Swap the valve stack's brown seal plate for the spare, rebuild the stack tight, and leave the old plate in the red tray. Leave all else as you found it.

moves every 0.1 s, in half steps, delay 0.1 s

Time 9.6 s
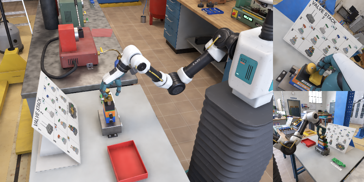C535 R476674491499600500403500475038t515522625i522578626m506572625r490540566l479539560e557676518

R522496440i501493499
R522496434i502487499
R516496434i501482499
R480498448i500486498m502488498
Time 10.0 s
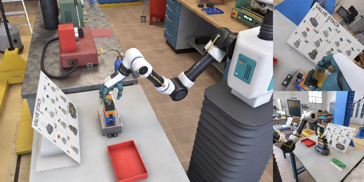C535 R478674480500600500403500474040t515521625i524572625m506581627r490540566l479539560e559677505

R436496479i500498500m501487498
R424498535i500504500m500497499
R446500583m500501500
R509498591
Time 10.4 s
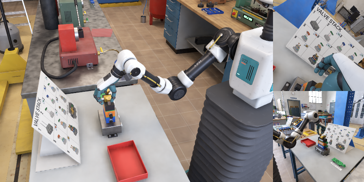C535 R468674482501600499404501473040t526516625i524571625m506571625r490540566l479539560e552671508

R556496573t490506499
R564496512t492509498
R549496456t498502499
R532496420t499500500
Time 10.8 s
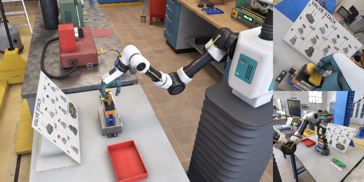C535 R475674490499600500403499475038t515522624i522577625m507572625r490540566l479539560e557676516

R522496406i501495500
R486496428i501487500
R447496467m501490498
R430496535i501499500
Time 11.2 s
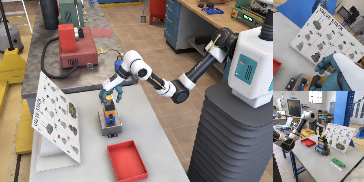C535 R473673476500600500403500474036t515521624i523571626m506573625r490540566l479539560e556674502

R449498586m500499500
R508498595
R555496571t490506500i500501500
R565496507t493508499
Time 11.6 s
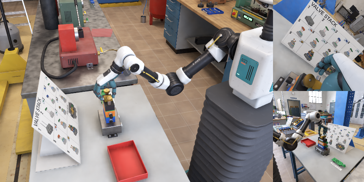C535 R471674491500600500403500474037t516519624i524572625m506572625r490540566l479539560e554674518

R549494454t498502500
R532494420t499501500
R523496408t501500500i501494499
R488498428i501487499
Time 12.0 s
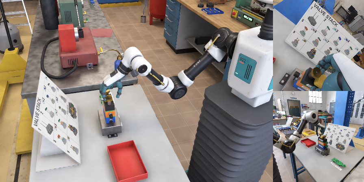C535 R477674482500600500403500475042t514522624i524576626m505581627r490540566l479539560e558676506

R447496467m501490498
R429496533i501500500
R448498584m500499500
R508498593m500501500
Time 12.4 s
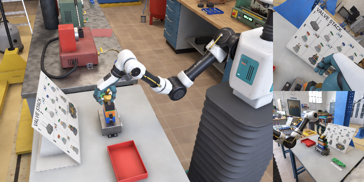C535 R468673482501600499404501473040t527517625i524572625m506571625r490540566l479539560e552671508

R553498572t490504500
R564498510t490509499
R549496456t497502500
R533494419t499501500
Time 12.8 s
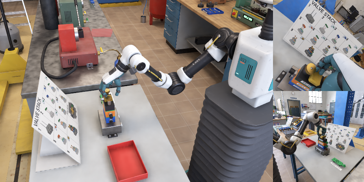C535 R475674490499600500403499475038t514522624i522578626m506573625r490540566l479539560e556676516

R523496408i501494499
R486496428i501486499
R447496467i500495500m501489499
R429494533i501500500m500496500
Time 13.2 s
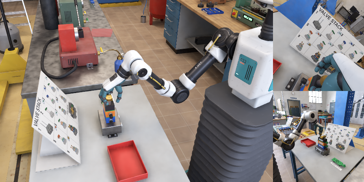C535 R473673476500600500403500474035t515522624i524571625m506573625r490540566l479539560e556674502

R451498585i500502500m500499500
R508498593m500501500
R554498574t490505500
R564496510t491508499
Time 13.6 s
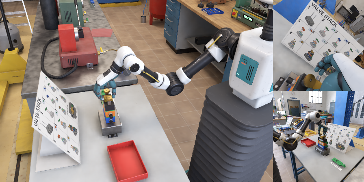C535 R471674491500600500403500474038t516520625i524572625m506572625r490540566l479539560e554674518

R549496456t498502499
R533494419t499500500
R529496408i501494500
R526496432i501486499
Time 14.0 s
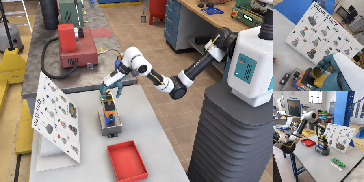C535 R477673482499600500403499475043t514521624i523576626m505582627r490540566l479539560e558677507

Ri501494500m501488498
R507494497i501499500m500495499
Ri500501500m500499500
Ri500502500m500501500
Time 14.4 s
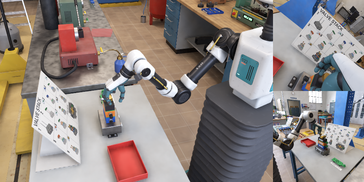C535 R479673478500600500403500474035t514521625i524571625m506571625r490540566l479539560e559677503

hold
hold
R502496495
hold
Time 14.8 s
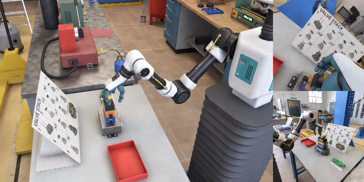C535 R479673478500600500404500474036t515521625i524572625m506572625r490540566l479539560e559677503

hold
hold
R463496493
R428496495
R421496534
